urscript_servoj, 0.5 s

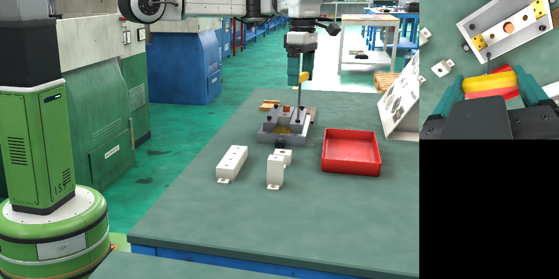R joints -46 86 81 99 -88 -99 144, 792 -31 178, 0 0 -100, 28 96 0, 83. Torso joints 388. Base. Camera 911 -1238 398, -28 91 -31, 96 29 -1
servoj([-0.8061, 1.5082, 1.4209, 1.7214, -1.5292, -1.7293, 2.5182])
rq_move(30)
set_torso([0.388])
set_base([0.000, 0.000, 0.0000])

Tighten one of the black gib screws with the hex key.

servoj([-0.8017, 1.5032, 1.3901, 1.7171, -1.5296, -1.7592, 2.4937])
rq_move(57)
set_base([0.000, 0.000, -0.0001])
